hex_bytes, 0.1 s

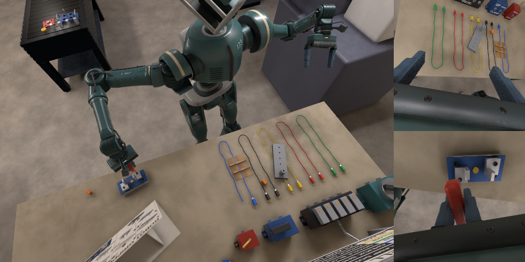R -359 879 331, 1 100 -1, -76 0 -64, 16. L 488 705 718, -5 68 -73, -96 -23 -14, 110. Base. Camera 1025, -6 87 50, 100 7 0

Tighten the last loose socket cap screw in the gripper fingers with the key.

7FC80D8007FA803A9BFF9800800800800800800000800800800
